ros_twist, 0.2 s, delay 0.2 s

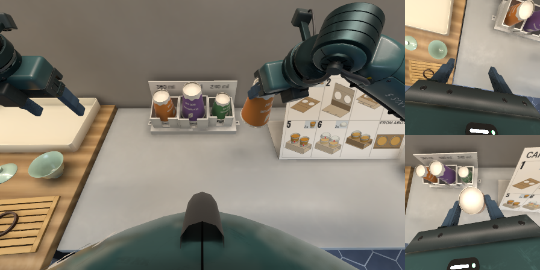R 471 -144 293, 60 14 -78, 26 -97 3, 54. L 406 300 295, 30 0 -95, 0 -100 0, 79. Base. Head 0 49. Camera 107 0 553, 66 0 -75, 0 -100 0

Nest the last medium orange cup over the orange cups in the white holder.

right_twist: {linear: {x: 0.082, y: 0.213, z: 0.045}, angular: {x: 0.04, y: -0.04, z: -0.02}}
right_gripper: {position: 0.053}
left_twist: {linear: {x: 0.000, y: 0.000, z: 0.000}, angular: {x: 0.00, y: 0.00, z: 0.00}}
left_gripper: {position: 0.079}
cmd_vel: {linear: {x: 0.000, y: 0.000}, angular: {z: 0.00}}
head: {pan: 0.00, tilt: 0.00}
